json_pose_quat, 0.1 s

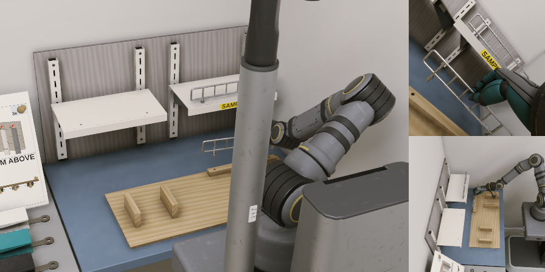R 541 -180 898, 50 0 -86, 86 0 50, 0, tips 13 35 104, 18 46 105, 4 43 105. Base. Camera -694 539 1775, 77 -37 -53, -41 -91 4
{"arm": {"position": [0.541, -0.180, 0.898], "rotation": [0.184, 0.683, 0.683, 0.184], "gripper": 0.000, "thumb": [0.013, 0.035, 0.104], "index": [0.018, 0.046, 0.105], "middle": [0.004, 0.043, 0.105]}, "base": [0.000, 0.000, 0.000]}

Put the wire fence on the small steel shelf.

{"arm": {"position": [0.535, -0.124, 0.942], "rotation": [0.183, 0.677, 0.689, 0.185], "thumb": [0.013, 0.037, 0.104], "index": [0.018, 0.045, 0.105], "middle": [0.004, 0.042, 0.105]}}
